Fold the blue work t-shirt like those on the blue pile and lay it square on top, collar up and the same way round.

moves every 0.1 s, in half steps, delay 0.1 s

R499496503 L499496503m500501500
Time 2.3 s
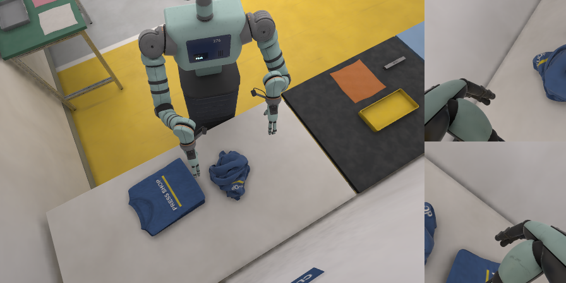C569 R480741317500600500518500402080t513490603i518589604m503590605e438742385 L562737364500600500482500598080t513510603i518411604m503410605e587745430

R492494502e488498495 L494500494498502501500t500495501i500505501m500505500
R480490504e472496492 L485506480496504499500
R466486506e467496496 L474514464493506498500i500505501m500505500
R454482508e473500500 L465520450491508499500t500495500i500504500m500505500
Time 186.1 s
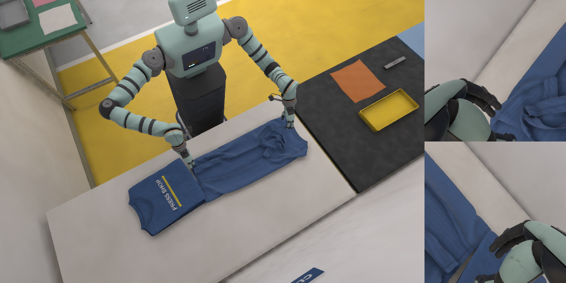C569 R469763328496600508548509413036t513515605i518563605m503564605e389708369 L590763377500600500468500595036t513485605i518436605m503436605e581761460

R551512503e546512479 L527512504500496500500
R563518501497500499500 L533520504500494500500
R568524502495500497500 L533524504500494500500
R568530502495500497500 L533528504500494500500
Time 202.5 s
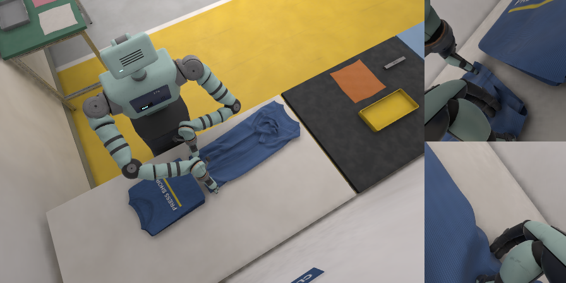C569 R496805304500600500568500427033t512517604i517562605m503562605e409741311 L472805344501600499455502589033t512483605i518438606m503438605e524769406

R497504503i500496500m500495500 L500504500t500495500i500506500m500505500
R497504503i500496500 L500504500t500495500i500506500m500505500
R497504503t501503500i500496500m500495500 L499506498t500495500i500506500m500505500
R495504504t501503501i500496500m500495500 L499506498t500495499i500506499m500505500
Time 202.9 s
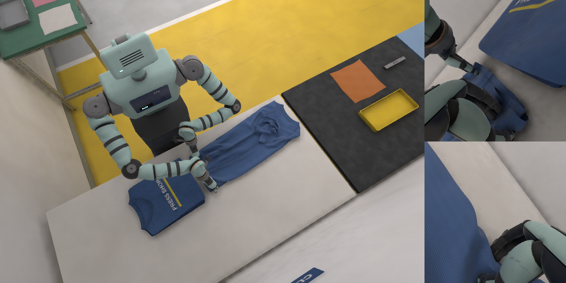C569 R496805304500600500568500427026t511519604i517558605m503557605e409741311 L473805343501600499455501589023t512478605i518443606m503443605e524769406

R495504504t501503501i500496500m500495500 L500504500t500495500i500506500m500505501
R497504503t501503501i500496500m500495500 L500504500t500495500i500506500m500504500
R497504503t501504500i500495500m500495500 L500504500t500496500m500505500
R497504505t501505500i500495500m500495500 L500506500t500494500i500506500m500505500
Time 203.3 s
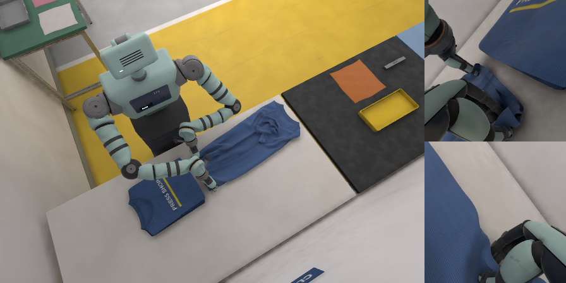C569 R496805305500600500568500427018t511522604i517554605m503551605e409741311 L473805343501600499455501589013t512474605i518448606m503448605e525768405

R497504505t502505500i500495500m500495500 L500506500t500494499i500502499m500505500
R497504505t502505500i500495500m500494500 L500506500t500493499m500505500
R497504503t502505500i500495500m500494500 L499506498t500497499m500506499
Rt502505500i500494500m500494499 L500506500t501491498i500505499m501502499
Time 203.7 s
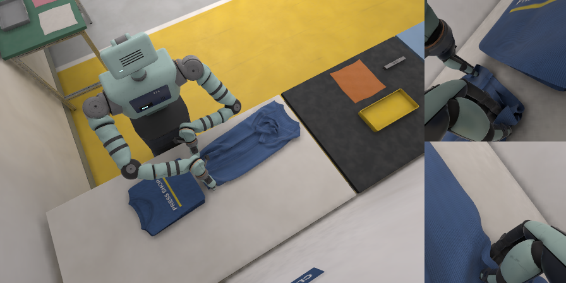C569 R495805306500600500568500427009t511526604i517548606m503546606e408741311 L473805342501600499455501589008t512472605i518451605m503452606e525768405

Rt502506500i500494499m500493499 Lt502480492i499512496m501505497
Rt502501500i500493499m500493499 Lt504470486i499518493m501508496
Ri500493498 Lt504469484i499519491m500510495
R498506501m501496499 Lt504471485
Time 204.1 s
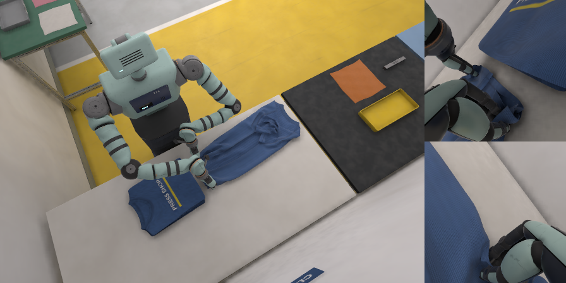C569 R495805306500600500568500427003t511526605i518543606m503541606e408741311 L473805342500600499455501589003t513469604i517454605m504453605e525768405

Rt502511497m501496497
Rt504523492i499490495m501493495 Lt504471485
Rt505532486i498483491m501489493
Rt506533484i497482490m502488493
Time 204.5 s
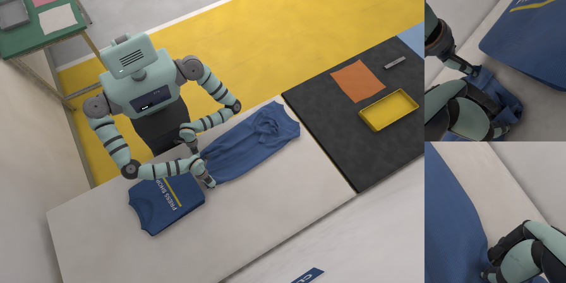C569 R495805306500600500568500427001t511527605i518541605m502541606e408741311 L473805342500600499455501589002t513469604i517454605m502453604e525768405

Ri497482490
hold
hold
R496496499 L498496501
R493486498t506533485 L496486499501500502500
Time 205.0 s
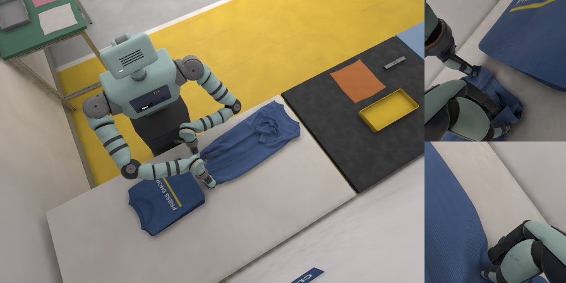C569 R495805306500600500568500427001t511528604i518541605m503541606e408741311 L473805342500600499455501589002t513468604i517454605m502453604e525768405

R492470496m501486492 L492470496499500504500e503490489
R491456499502502499500 L490456495499500504500
R487450498t506533484i498481490e491470484 L491450497499500504500t504470485i499519491m502509496
R487452498e491470484 L491452497499500504500
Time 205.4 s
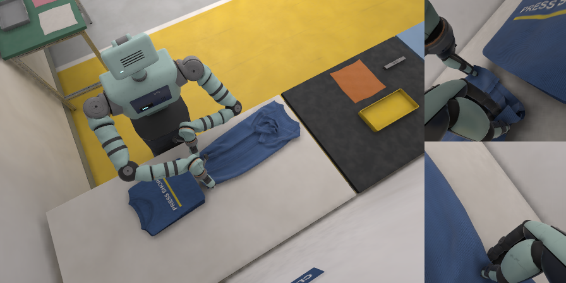C569 R494798305500600501567501426001t511528605i518541605m504542607e406738309 L472798341497600499455500589002t513468604i517454605m502454604e525767403

R491464497 L492462496499500503500
R495474497i498480489 L493474498499500503500m501510495
R497486499 L496486499t504470484i499520490
R498494501
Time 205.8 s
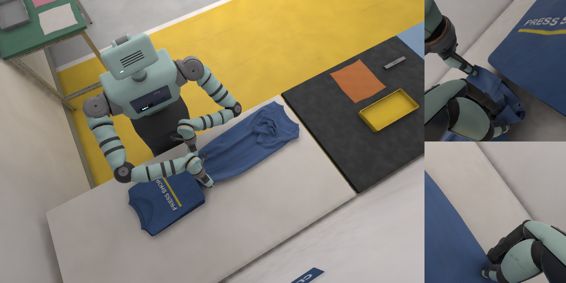C569 R492791304500600500568500426000t511529605i517541605m504542607e404733306 L471791340495600498455499589002t513468604i517453605m503453605e525766400

hold
hold
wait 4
R496486499 L496486499498500501500
R494472495499500498500 L492474496497500503500
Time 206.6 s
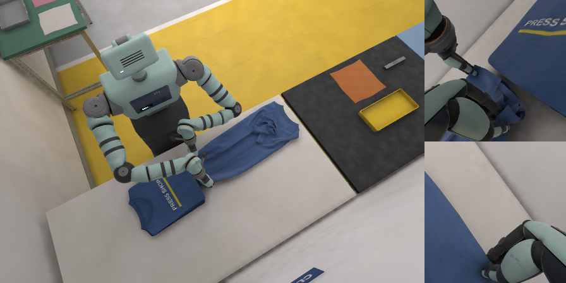C569 R492791304500600501567501426000t511529605i518541605m504542607e404733306 L471791340495600498455499589002t513468604i517453605m503454605e524765400

R493460490 L487462493495500506500
R488452487 L482454491496500508500
R484448484 L480448490497500509500
R483446480 L477448486495500510500
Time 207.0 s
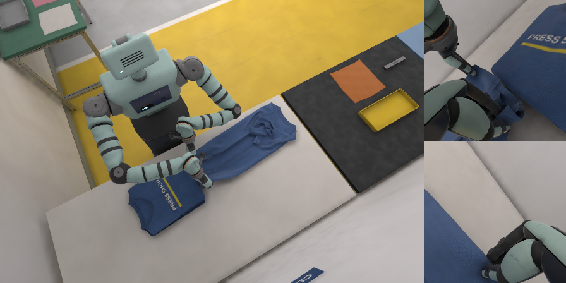C569 R491782302501600500567500426000t511529605i518541605m504542607e402729304 L468783338490599495455500589002t513468604i517453605m503454605e524764397

R481450481 L474450485494500508500
R479454479 L472454484496500508500
R473454475498500501500 L467456481496500508500
R469454474 L464454478495500506500
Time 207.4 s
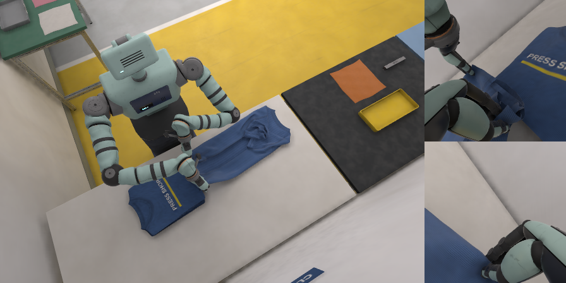C569 R487772297501600500568500426000t511529605i518541605m504542607e397723301 L463773334483598492455500589002t513468604i517454605m503454605e521760389

R464454474 L461454477497500505500
R462456472 L461456475497500505500
R459458471e458472488 L457456472495500506500
R457458470 L455458472495500506500
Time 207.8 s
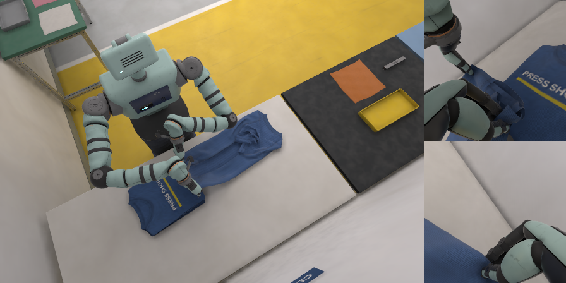C569 R479763291501600499568499426000t511529605i518541605m504542607e390717298 L454763328479597490455500589002t513468604i517454605m503454605e517753378

R456460468 L455460472497500505500
R454464468 L455462472497500505500
R454468468 L455466470496500508500e459490471
R454470468 L455472472496500508500e457496476
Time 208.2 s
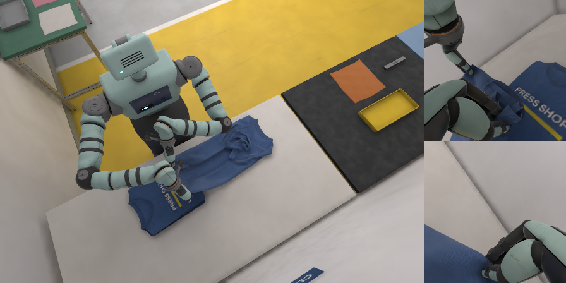C569 R469755283501600500568499426000t511529605i518541605m504542607e379712296 L444755321475596488455500589002t513468604i517454605m503454605e510746368

R455476470 L458478473495500506500e467484477
R457482472 L458480473495500506500e476472476
R460488473 L461488475497500505500e479470479
R462494474 L463494476497500505500e480474483
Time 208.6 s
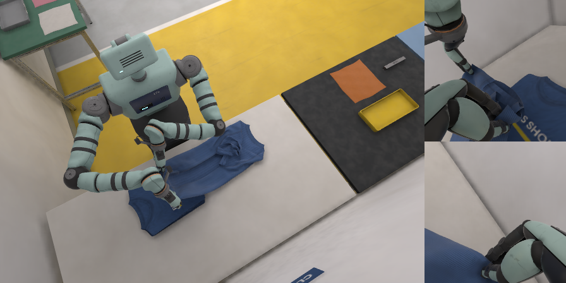C569 R459751276501600500568499426000t511529605i518541605m504542607e369710296 L434751315471595486455500589002t513468604i517454605m503454605e502741363

R464506474 L464506478e475492487
R465520475 L464518478
R466532477 L466530477
R466538477 L466540477
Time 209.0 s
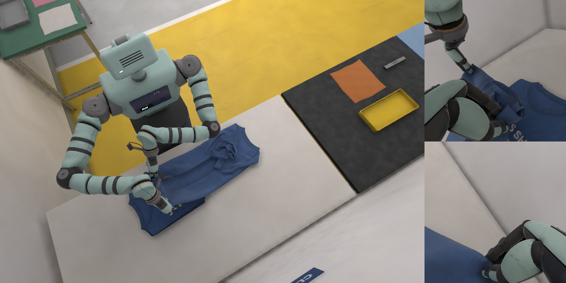C569 R452753271501600500568499426000t511529605i518541605m504542607e361711296 L427753310470594485455500589002t513468604i517454605m503454605e496739359

R466544477 L466546479
R466548479 L467548481
R469546481 L469546482
R471544482 L471544482
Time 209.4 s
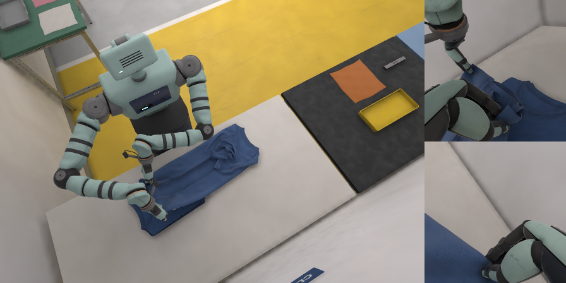C569 R443765265501600500568499426000t511529605i518541605m504542607e355717297 L418765303470594485455500589002t513468604i517453605m503454605e488743359

R474544483 L472544484e476504497
R474544483 L474544485e482484491
R474544483 L476544484e485468486
R476544484 L477544486e481466485
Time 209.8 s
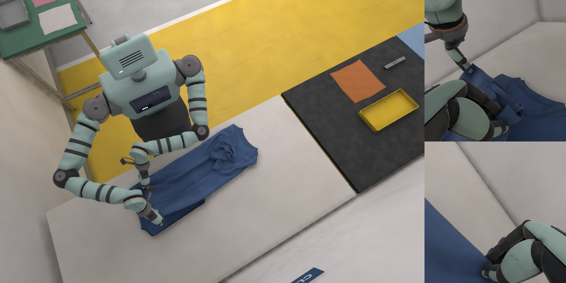C569 R437775260500600500568500426000t511529605i518541605m504542607e350722298 L412776299470594485455500589002t513468604i517453605m503454605e483744358

R477544486 L479542488e477474488
R480540490 L482538489e476482491
R485532492 L485530492e479488494
R491522497 L491520497e482494497
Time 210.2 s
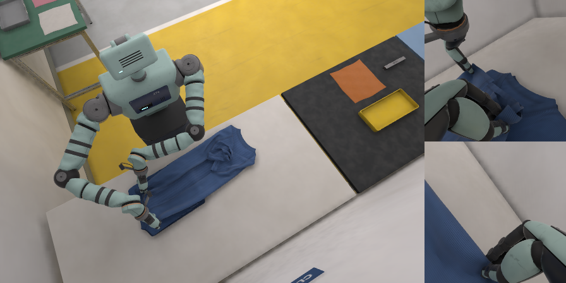C569 R432786257500600500568500426000t511529605i518541605m504542607e348726300 L407786296470594485455500589002t513468604i517453605m503454605e478738356

R496508499 L496508499e491498499
R501500502 Lm501510495e496500499
L501498504
hold
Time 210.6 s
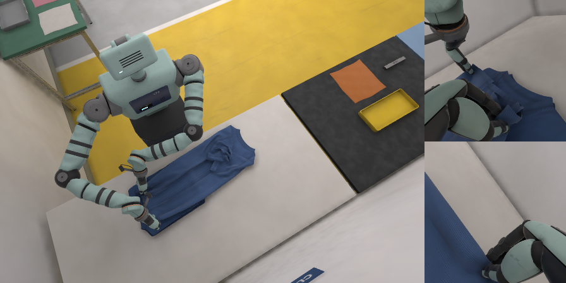C569 R431788256500600500568499426000t511529605i518541605m504542607e347728300 L406788295470594485455500589002t513468604i517453605m503454605e476737355

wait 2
R501496504
R504496505 L503496503
hold
L501498504
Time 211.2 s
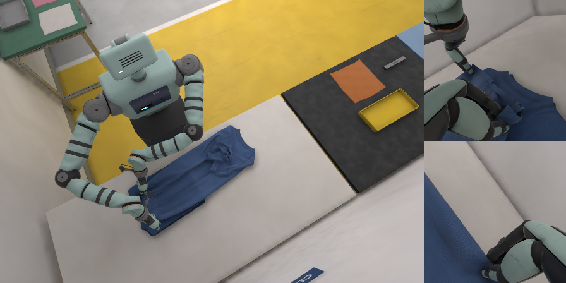C569 R431788257500600500568499426000t511529605i518541605m504542607e348728300 L406788295470594485455500589002t513468604i517453605m504454605e476737355

hold
hold
hold
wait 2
R498500501 L498502501e495494497
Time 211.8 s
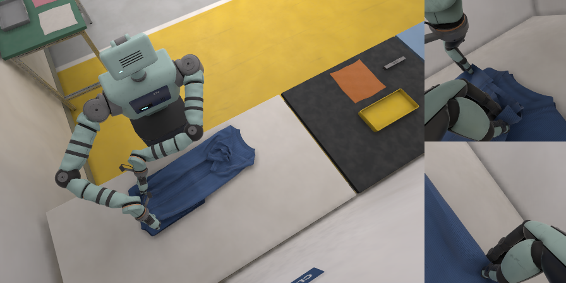C569 R431788257500600500568499426000t511529605i518541605m504542607e348728300 L406788295470594485455500589002t513468604i517453605m504454605e476737355

R496508499 L496508499e489490497
R492516496 L491514499e482490497
R490522495 L489520497e479498498
R490526495500498500500 L489524497e477510501
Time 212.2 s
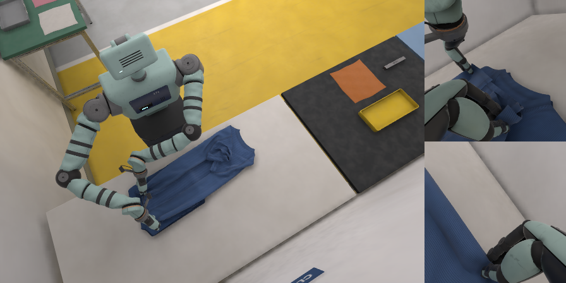C569 R430790256500600500568499426000t511529605i518541605m504542607e347729300 L405791295470594485455500589002t513468604i517453605m504454605e474735355

R492526494 L489524497
R492520496 L492518496
R492516496 L491516499
hold
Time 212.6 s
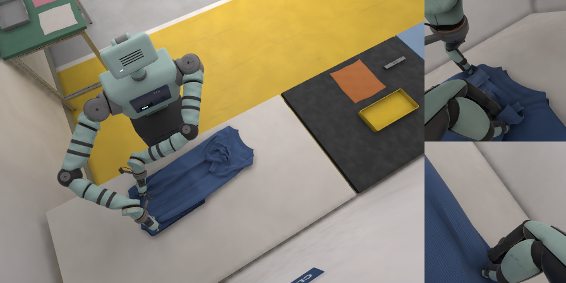C569 R429795255501600499568499427000t511529605i518541605m504542607e347732301 L403795294470594484455501589002t513468604i517454605m504454603e470737355

R492516496 L493516498
hold
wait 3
R495508497t505532485i498481490 L494508500
R495502497t504523491i499489495m500493495 L494502502t502479490i500512494m500503499
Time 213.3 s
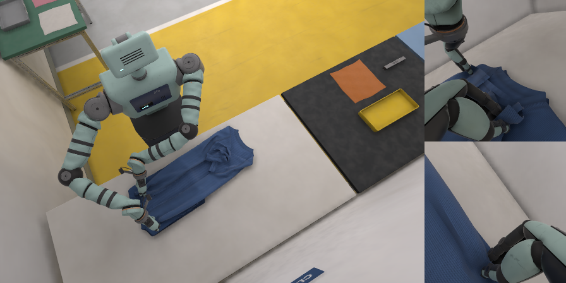C569 R429795255500600499568499427000t511529605i518541605m504542607e348732301 L403795294470594484455501589001t513468604i517454605m504455603e470737355

R497500497t502504498i500506500m499510500 L494502502t500498498i500497499m500493502
R498500494t502490500i500517501m500514499 L493502504t500512500i500487500m500486502
R501500496500500500500t502488500i501519500m501517499 L494500506t499514500i499486500m500485502
R503498497t501486500i500517499m501513499 L496500508t499515501i500488501m500484503
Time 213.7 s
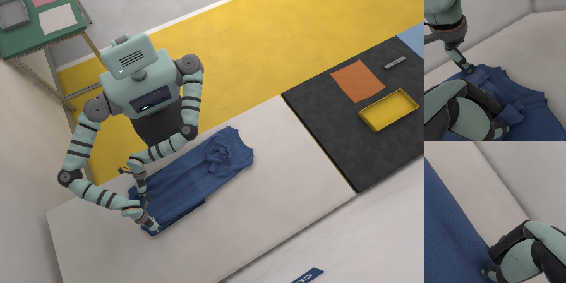C569 R429795254500600500568500427007t513529604i517548606m503549606e348732301 L402795294470594485455500589007t513470604i518450605m504451603e470737355

R504498499t500488500i500507499 L498500507t500507500i500495500m500486503
R504498499t500490500m500502500 L498500507t500502500m500487503
R504496499t499493500i500499500 L498500507t500499500
R503496497 L498500507m499490503
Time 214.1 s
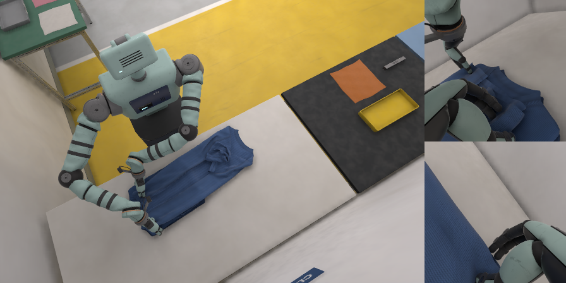C569 R429795253500600500568500427032t513516604i518562605m504561605e349732300 L401795295470594485455500589030t513483604i517439605m504441603e470737355

R503498497t499498500 L498500507m499491503
R505496496t500500501 L497500505500500500500
R504490499t500502501 L499494504m500494503
R502482499t500503500 L499486504
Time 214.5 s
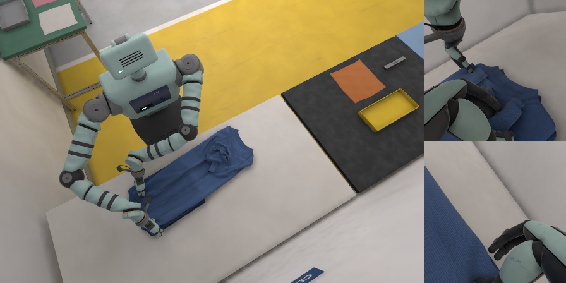C569 R430795252500600500568500427036t513512604i518561605m503560605e350732300 L401794296470594484455500589032t513482605i517439605m503436605e470737355

R500468500t500505500 L501472502m500497502e501470491
R501458502 L501460502m500500501e503452489
R502450506t500503500 L501450504m500506499e505454490
R502446506 L502446506m500507498e503454491
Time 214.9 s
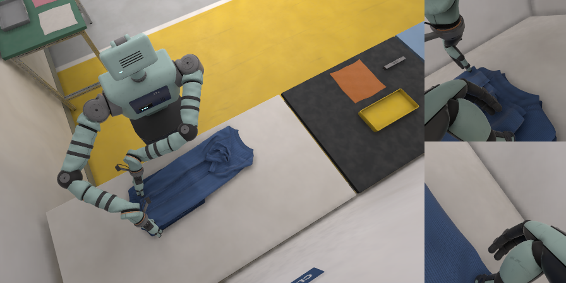C569 R430789251500600500568500427032t513516604i518561605m503560605e349729300 L401789296470594485455500589034t513482605i517439605m503432608e470731354

R501450504 L501450504e502452493
R501462502 L501462502e499464496
R501478502 L501478502
hold
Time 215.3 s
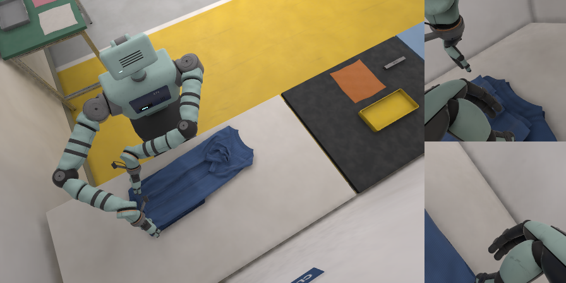C569 R430779251500600500568500427031t513517604i518561605m503560605e348723299 L401779296470594485455500589031t513482605i517439605m503439606e471722352

hold
hold
B500503500
B499512501
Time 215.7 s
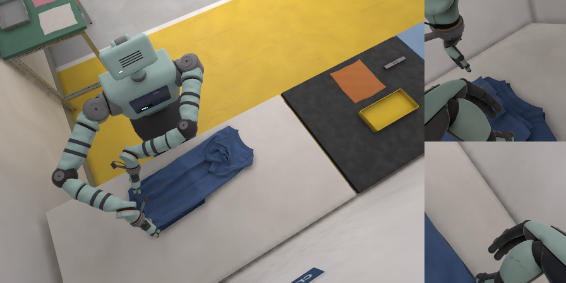C569 R431778251500600500568500427031t513517604i518561605m503560605e348723299 L401779296470594485455500589031t513482605i517439605m503439606e471721352

B497525503
B496537505
B495547506
B494555507
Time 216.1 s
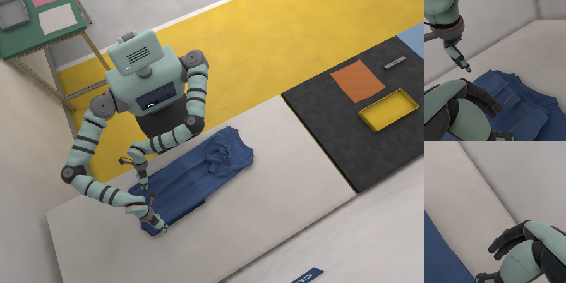C569 R442779258501600500569500428031t513517604i518561605m503560605e357723304 L412779303470594485454500589031t513482605i517439605m503439606e480721358

B494559507
B494561508
B493560508
B494555507
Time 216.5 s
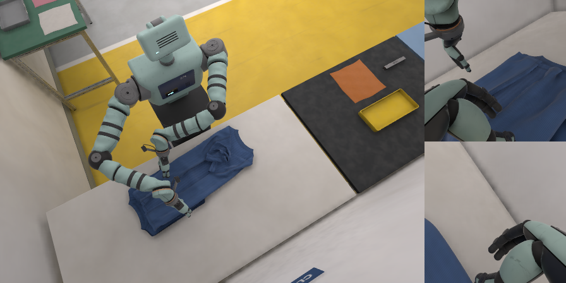C569 R468778275500600500571500429031t513517604i518561605m503560605e381723318 L437779319470594484452500588031t513482605i517439605m503439606e502721375

B495548506
B496539505
B497528503
B498515502
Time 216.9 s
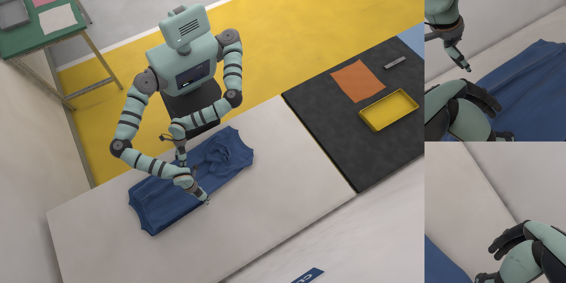C569 R487778287500600500572500430031t513517604i518561605m503560605e400723330 L455778331470594483451500587031t513482605i517439605m503439606e520721389

hold
R491500497
hold
hold
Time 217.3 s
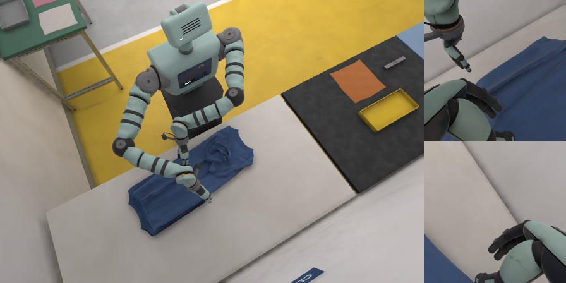C569 R488779288500600500572500431031t513517604i518561605m503560605e403723332 L456779332471594483450500587031t513482605i517439605m503439606e523721391

hold
hold
hold
hold
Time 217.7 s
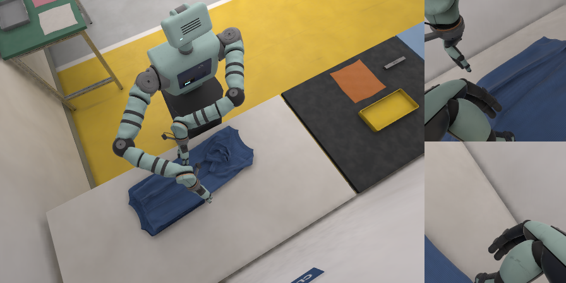C569 R489778288500600500572500431031t513517604i518561605m503560605e403723332 L456779332470594483450500587031t513482605i517439605m503439606e524721391

hold
hold
R515496514499498503500t500499500i500501500m500502500 L516498516498502501500t500502500i500499501m500499500
R529498526497496505500 L530500528497506499500
